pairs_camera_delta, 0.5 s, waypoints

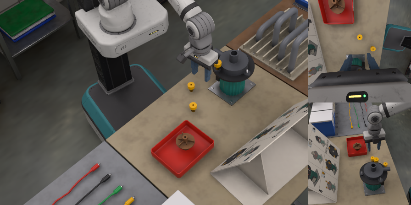R 163 -99 1590, 9 62 78, -73 -49 47, 45. Camera 1368, -9 -62 -78

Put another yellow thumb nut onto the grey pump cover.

position x=-25 y=+64 z=+38 rotation rx=-5.5 ry=-37.4 rz=-47.0
